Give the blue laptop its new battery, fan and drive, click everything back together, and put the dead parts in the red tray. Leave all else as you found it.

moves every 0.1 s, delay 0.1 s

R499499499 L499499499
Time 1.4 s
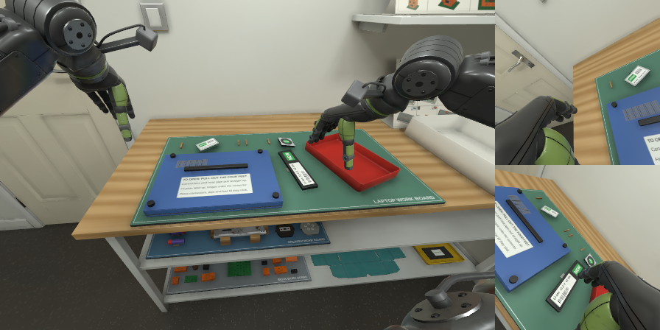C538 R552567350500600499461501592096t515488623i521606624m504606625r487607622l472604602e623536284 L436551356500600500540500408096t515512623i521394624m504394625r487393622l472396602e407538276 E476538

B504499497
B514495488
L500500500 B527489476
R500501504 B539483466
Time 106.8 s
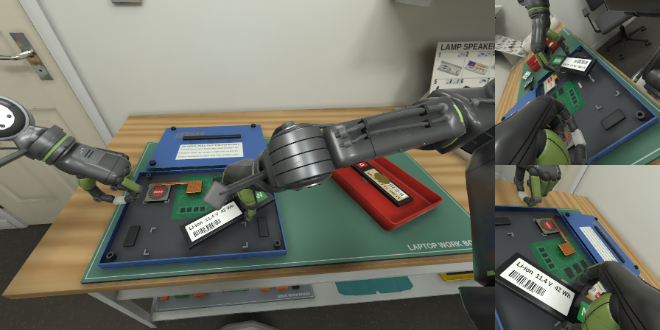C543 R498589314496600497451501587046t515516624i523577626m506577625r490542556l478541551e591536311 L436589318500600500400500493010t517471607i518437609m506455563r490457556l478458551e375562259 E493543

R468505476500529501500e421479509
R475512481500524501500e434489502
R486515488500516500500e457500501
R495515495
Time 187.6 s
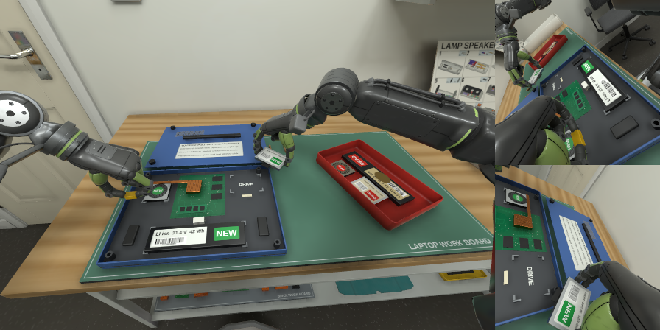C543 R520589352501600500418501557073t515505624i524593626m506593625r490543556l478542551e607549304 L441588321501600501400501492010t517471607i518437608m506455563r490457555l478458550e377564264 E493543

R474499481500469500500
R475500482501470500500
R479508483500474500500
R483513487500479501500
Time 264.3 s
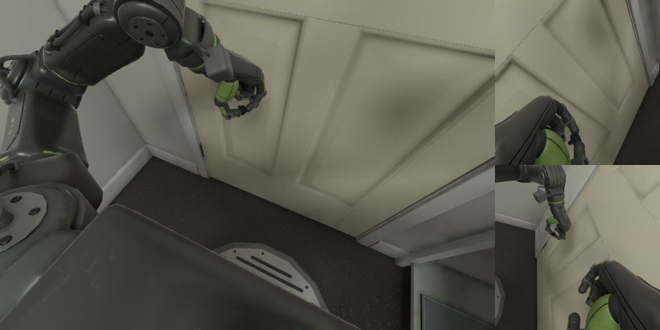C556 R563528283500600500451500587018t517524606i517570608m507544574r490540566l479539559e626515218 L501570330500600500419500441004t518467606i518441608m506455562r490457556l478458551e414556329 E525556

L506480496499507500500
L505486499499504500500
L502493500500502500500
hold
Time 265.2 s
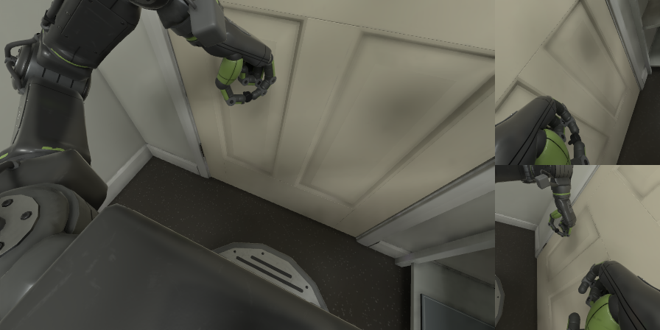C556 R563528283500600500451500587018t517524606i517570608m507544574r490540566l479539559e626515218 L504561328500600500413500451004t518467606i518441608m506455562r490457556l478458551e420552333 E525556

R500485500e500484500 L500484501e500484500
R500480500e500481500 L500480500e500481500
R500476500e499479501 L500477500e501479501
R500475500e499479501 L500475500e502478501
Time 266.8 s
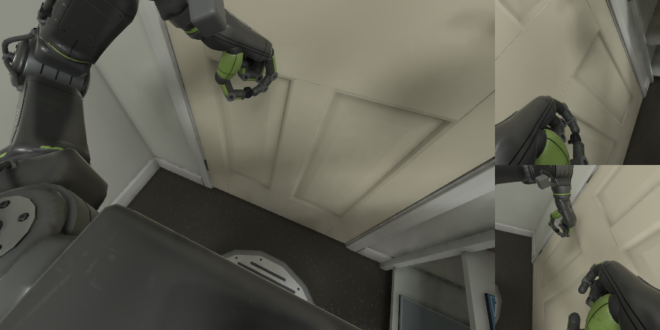C556 R563526283500600500451500587018t517524606i517570608m507544574r490540566l479539559e625515219 L504559328500600500413500451004t517467606i519441608m506455562r490457556l478458551e420551333 E525556

R500481500e500481500 L500481500e500481500
R500480500e500480500 L500480500e500481500
R500480500e500480500 L500480500e500480500
R500480500e500480500 L500480500e500480500
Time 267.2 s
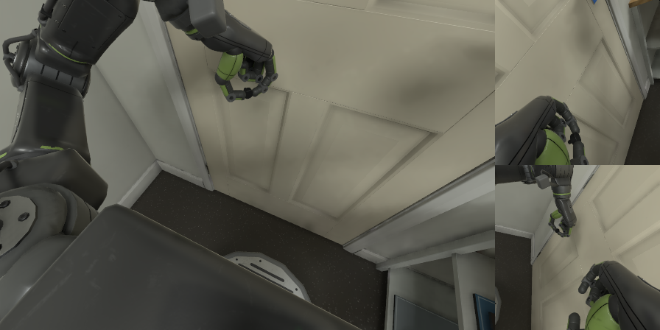C556 R563526283500600500451500587018t517524606i517570608m507544574r490540566l479539559e625515219 L504559328500600500413500451004t517467606i519441608m506455562r490457556l478458551e420551333 E525556

R500480500e500480500 L500480500e500480500
R500481499e501481499 L500481500e499481500
R500485499e502482498 L500485499e498483499
R500490500e501488499 L500490499e498488499
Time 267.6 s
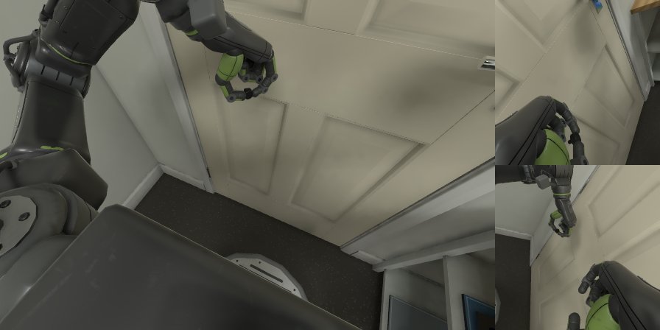C556 R563527283500600500451500587018t517524606i517570608m507544574r490540566l479539559e626515218 L504560328500600500413500451004t517467606i519441608m506455562r490457556l478458551e420551333 E525556

R500495500e500495500 L500495500
hold
hold
hold
E499500
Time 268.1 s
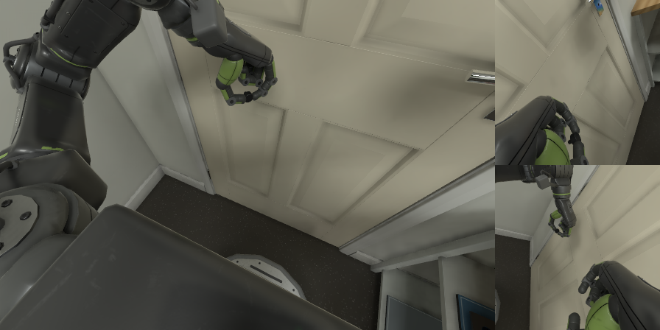C556 R563528283500600500451500587018t517524606i517570608m507544574r490540566l479539559e626515218 L504561328500600500413500451004t517467606i519441608m506455562r490457556l478458551e420552332 E525556

Lt501496498 E485494
E458483
E426470
E403460
E398459
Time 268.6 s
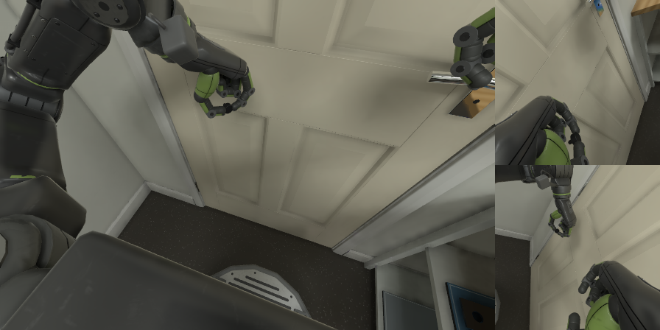C553 R555529290500600500439500579018t517524606i517570608m507544574r490540566l479539559e627516235 L490562326500600500421500439004t518467606i519441608m506455562r490457556l478458551e406553318 E517553

E415466
E447479
hold
hold
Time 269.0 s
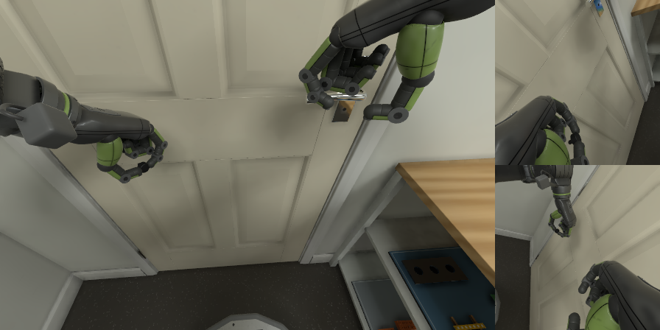C544 R530532304500600500414500550018t517524606i517570608m507544574r490540566l479539559e617519279 L457565313500600500449500414004t518467606i519441608m506455562r490457556l478458551e381556274 E495544

hold
hold
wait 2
B499500500
B495499500
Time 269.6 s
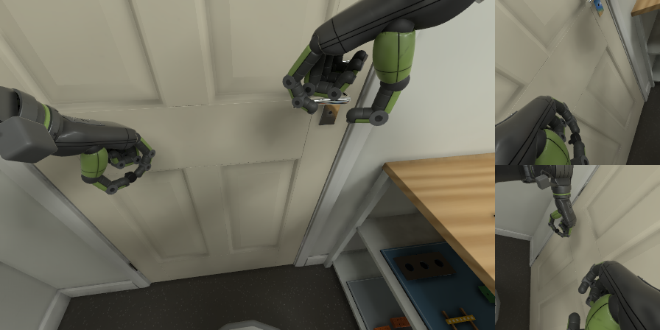C543 R528532304500600500412500548018t517524606i517570608m507544574r490540566l479539559e615519283 L454565311500600500452500412004t518467606i519441608m506455562r490457556l478458551e380556270 E493543

B488498500
B479497500
B471496500
B464494500
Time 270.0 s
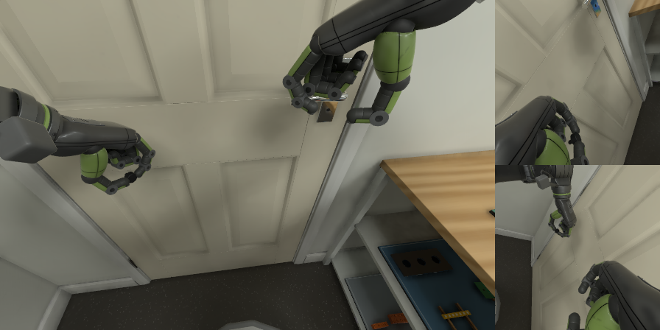C543 R528532304500600500412500548018t517524606i517570608m507544574r490540566l479539559e616519281 L454565311500600499452500412004t518467606i519441608m506455562r490457556l478458551e380556269 E493543

B457493500
B451492500
B446492500
B441491500
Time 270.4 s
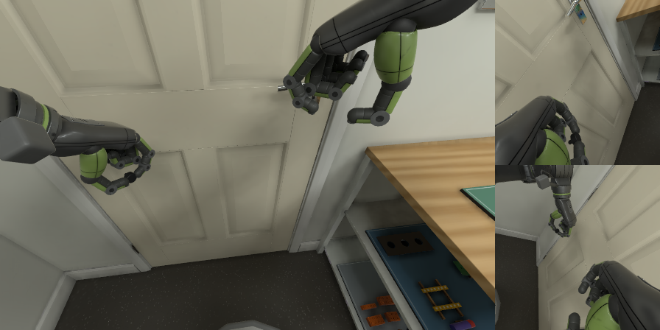C543 R528532304500600500412500548018t517524606i517570608m507544574r490540566l479539559e615519282 L454565311500600500452500412004t518467606i519441608m506455562r490457556l478458551e380556270 E493543

B437490500
B434490500
B432490499
B431490499
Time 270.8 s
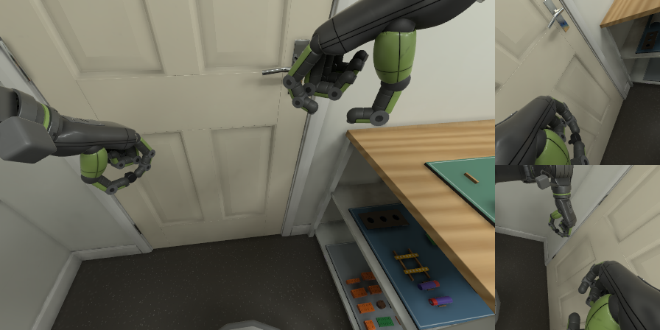C543 R528532304500600500412500548018t517524606i517570608m507544574r490540566l479539559e615519282 L454565311500600500452500412004t518467606i519441608m506455562r490457556l478458551e380556270 E493543

B431489500
B432489500
B434490500
L500499500 B437490500
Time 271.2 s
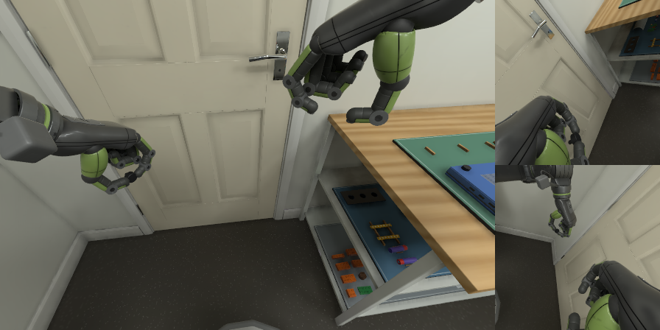C543 R528532304500600500412500548018t517524606i517570608m507544574r490540566l479539559e615519283 L454565311500600500452500412004t518467606i519441608m506455562r490457556l478458551e380556271 E493543

B441491500
B446492500
B452493500
B458493500
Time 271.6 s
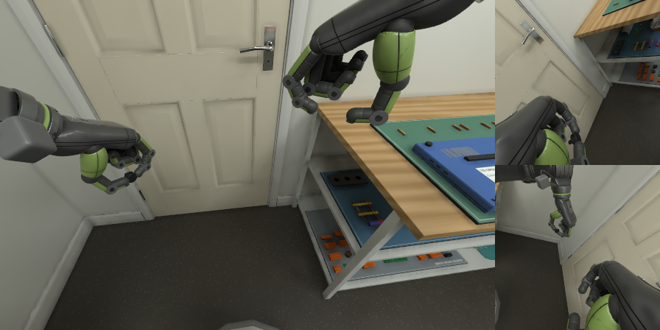C543 R528532304500600500412500548018t517524606i517570608m507544574r490540566l479539559e615519283 L454565311500600500452500412004t518467606i519441608m506455562r490457556l478458551e380556271 E493543

B465494500
B472496500
B480497500
B488498500
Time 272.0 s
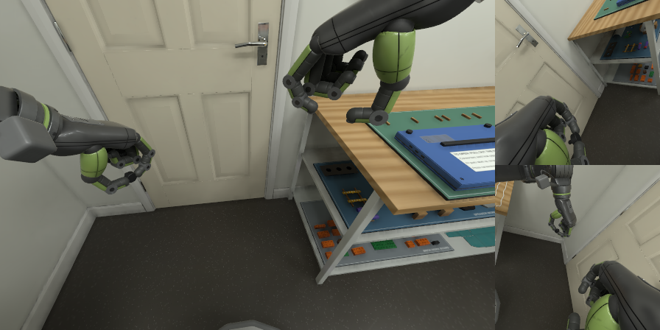C543 R528532305500600500412500548018t517524606i517570608m507544574r490540566l479539559e615519284 L454565311500600500452500412004t518467606i519441608m506455562r490457556l478458551e380556271 E493543

hold
B500497500
Lt502496497 B501492500
B501486500
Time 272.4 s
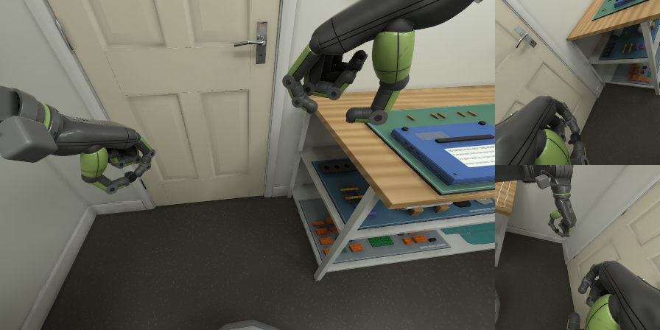C543 R528532305500600500412500548018t517524606i517570608m507544574r490540566l479539559e616519283 L454565311500600500452500412004t518467606i519441608m506455562r490457556l478458551e380556271 E493543

B502481500
B503476501
B503470501
B503465501
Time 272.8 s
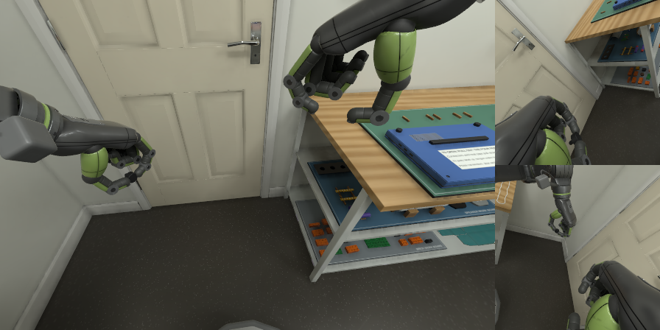C543 R528532304500600500412500548018t517524606i517570608m507544574r490540566l479539559e616519283 L454565311500600500452500412004t520467606i519441608m506455562r490457556l478458551e380556271 E493543

B504461501
B505457501
B506453501
B506449502
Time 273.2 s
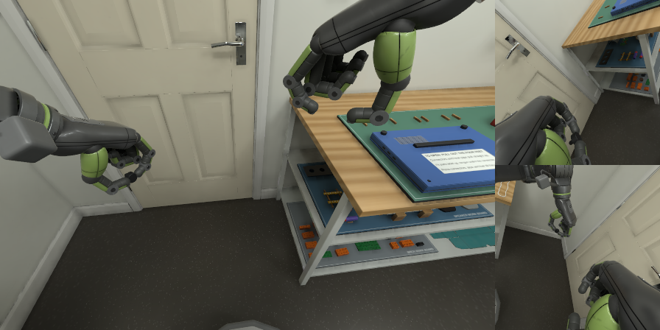C543 R528532304500600500412500548018t517524606i517570608m507544574r490540566l479539559e616519283 L454565311500600500452500412004t520467606i519441608m506455562r490457556l478458551e380556271 E493543

B506445502
B506442502
Lt499496498 B507439501
B507436502
